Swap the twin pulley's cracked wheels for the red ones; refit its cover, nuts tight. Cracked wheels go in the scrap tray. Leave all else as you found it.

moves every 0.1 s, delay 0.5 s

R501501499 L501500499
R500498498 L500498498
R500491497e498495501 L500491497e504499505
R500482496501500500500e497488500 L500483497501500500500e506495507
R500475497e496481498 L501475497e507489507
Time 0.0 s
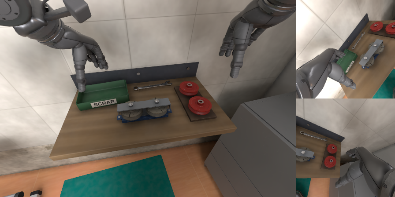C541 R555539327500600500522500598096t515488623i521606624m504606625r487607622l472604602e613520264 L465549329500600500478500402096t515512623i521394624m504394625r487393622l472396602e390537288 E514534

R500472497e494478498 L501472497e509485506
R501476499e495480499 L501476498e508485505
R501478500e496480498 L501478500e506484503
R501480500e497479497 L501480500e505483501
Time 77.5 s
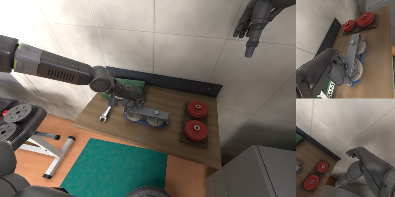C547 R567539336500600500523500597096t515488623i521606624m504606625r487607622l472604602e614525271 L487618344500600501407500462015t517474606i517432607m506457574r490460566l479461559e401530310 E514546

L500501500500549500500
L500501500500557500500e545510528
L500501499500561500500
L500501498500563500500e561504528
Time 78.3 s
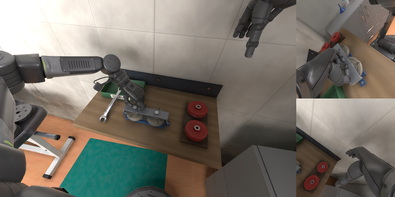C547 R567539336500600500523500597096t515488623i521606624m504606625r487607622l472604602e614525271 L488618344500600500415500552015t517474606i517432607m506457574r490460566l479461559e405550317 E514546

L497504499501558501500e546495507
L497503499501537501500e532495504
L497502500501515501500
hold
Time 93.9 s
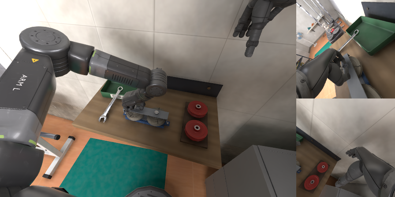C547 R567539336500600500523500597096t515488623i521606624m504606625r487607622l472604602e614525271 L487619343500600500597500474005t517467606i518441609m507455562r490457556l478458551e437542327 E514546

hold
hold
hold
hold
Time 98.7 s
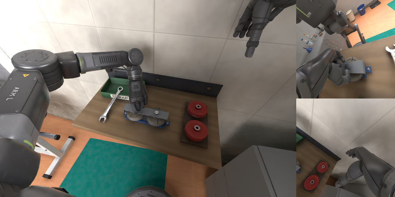C547 R567539335500600500523500597096t515488623i521606624m504606625r487607622l472604602e614525271 L488618343501600499495501600016t517475607i517431608m506457574r490460566l478461559e424554325 E514546

hold
Lt500499500i500501500
Lt501495500i501505500
hold
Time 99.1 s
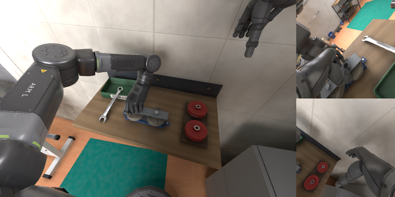C547 R567539336500600500523500597096t515488623i521606624m504606625r487607622l472604602e613525271 L488619343500600499554500584016t517475607i517431608m506457574r490460566l478461559e436552328 E514546

Li500505500
Li500505500
Lt500499500i501505500
Lt500498500i501505500
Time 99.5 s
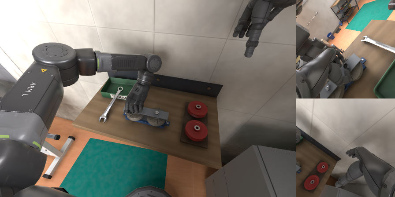C547 R567539336500600500523500597096t515488623i521606624m504606625r487607622l472604602e614525271 L488619343500600500555500583015t517474607i517432608m506457574r490460566l478461559e437551328 E514546

Lt500497500i500500499
Lt500500499i500501499
Lt500498498i500504498m500500499r500500499l501500499
Lt500496497i501507497m500500497r500500497l501500497
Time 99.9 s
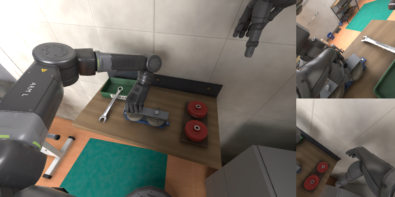C547 R567539336500600500523500597096t515488623i521606624m504606625r487607622l472604602e614525271 L488619343500600500555500584007t518469607i518438608m507457574r490460566l478461559e437551328 E514546

Lt500495498
L498500500500499500500t500495498i501507497m500500497r500500497
L499501500500482500500m500500497r500500497l501499498
L499501500500459500500m500500497l501499498
L499501501500442499500m500500497r500500497l500499498e479506497
L498501501500437499500
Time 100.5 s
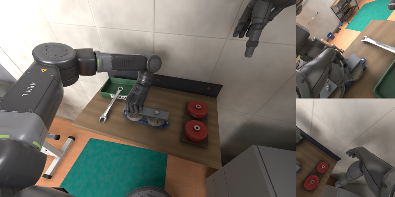C547 R567539336500600500523500597096t515488623i521606624m504606625r487607622l472604602e614525271 L488619343500600500555500584005t518468606i518440608m507457572r490460564l479461557e437551328 E514546

L498501501500436500500m500500497r500499497l500500498e463499490
L498501501500435500500
L498501501500436500500t501495498m500500497r500499498l500499498e457491482
L497501500500436499500
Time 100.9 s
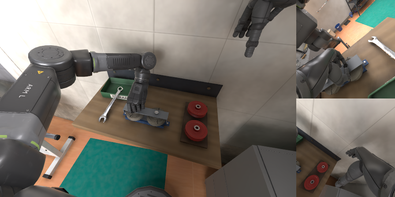C547 R567539336500600500523500597096t515488623i521606624m504606625r487607622l472604602e613525271 L488619343500600500523500597005t517468606i518440608m507457568r490460561l479460555e433553328 E514546

L497501500501439499500m500499498r500499498
L497501499501445499500e474483483
L497501499500451499500
L498501499500459499500m500499499r499498499l500500499e495470493
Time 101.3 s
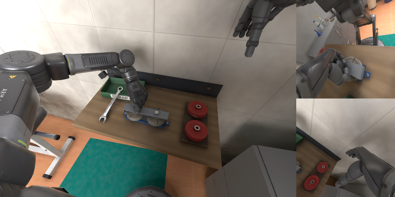C547 R567538335500600500523500597096t515488623i521606624m504606625r487607622l472604602e614525271 L488619344499600500441500581005t517468606i518440608m507457565r490459558l479460553e416554323 E514546

L498501498500466500500
L497501498501470500500
L498501498500472500500e508483503
L498502497500471500500e505500504
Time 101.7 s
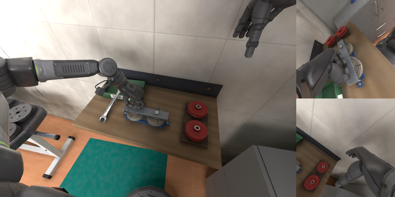C547 R567539336500600500523500597096t515488623i521606624m504606625r487607622l472604602e614525271 L488619344499600500401499514005t517468606i518440608m507456563r490458556l478458552e399550313 E514546

L498502497500469500500e502516505
Re511506490 L498501498501467500500e504525507
L498501498501465500500
L498501498501459501500
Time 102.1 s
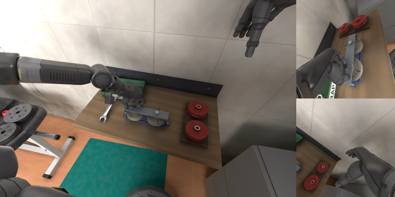C547 R567539336500600500523500597096t515488623i521606624m504606625r487607622l472604602e614525271 L487618344500600500406500467006t517468606i518440608m507455562r490457556l478458551e395541309 E514546

L499501498501452501500
L499501498501446500500e548506534
L499501497501441500500
L499501497500437500500e571504538
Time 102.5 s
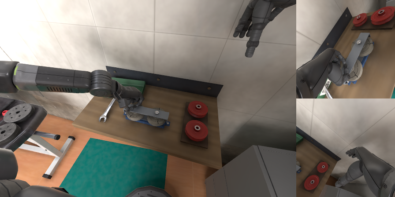C547 R567539336500600500523500597096t515488623i521606624m504606625r487607622l472604602e614525271 L487618344500600499428500431006t517468606i518440608m507455562r490457556l478458551e393546307 E514546

L500501497500436501500
L500501497500436501500e575494528
L501501497500436502500e577476521
L500500498500443502500e569463513
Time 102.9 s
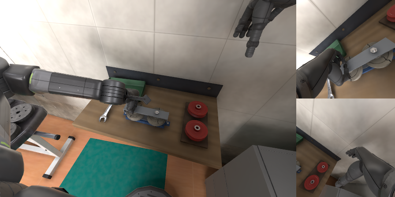C547 R567539336500600500523500597096t515488623i521606624m504606625r487607622l472604602e614525271 L486619344501600500486500401005t517468606i518440608m507455562r490457556l478458551e400551313 E514546

Re512503489 L500499499500456502500e555468506
Re512506489 L499500499500468501500e541480503
Re512508489 L499501499500473500500e534488502
L500501499500474500500e539475498
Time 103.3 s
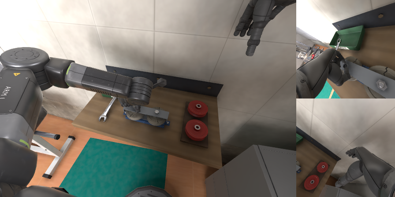C547 R567538336500600500523500597096t515488623i521606624m504606625r487607622l472604602e614524271 L486618343501600500566499425005t518467606i518440608m507455562r490457556l478458551e420552324 E514546

L499500499500481501500e539468495
L499499500
L499500500500498500500
hold
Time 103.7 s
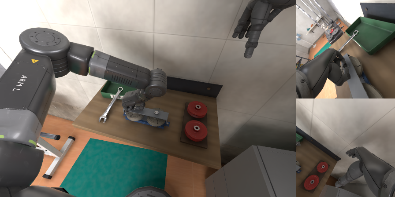C547 R567539336500600500523500597096t515488623i521606624m504606625r487607622l472604602e614525271 L486619343500600500596500473005t518467606i518440608m507455562r490457556l478458551e436542327 E514546

hold
L498493500
L498485500500502500500
L492480502500508500500
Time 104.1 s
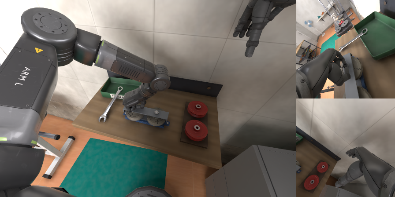C547 R567538336500600500523500597096t515488623i521606624m504606625r487607622l472604602e613524271 L487618343499600500600501495005t518467606i518440608m507455562r490457556l478458551e444533326 E514546

L483481504500516500500
L469488509500529500500e479482492
L459495513500540500500e463485489
L453500515500547500500e446500487
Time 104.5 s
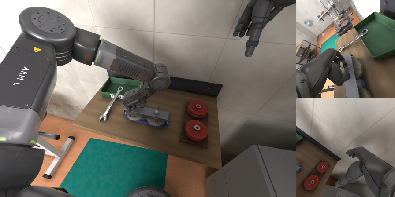C547 R567538336500600500523500597096t515488623i521606624m504606625r487607622l472604602e613524271 L487616343500600500600500495005t518467606i518440608m507455562r490457556l478458551e443532326 E514546

L453501515500549500500e431517482
L454501515500548500500e424530474
L455501515500548500500e426535463
L454501516501548500500
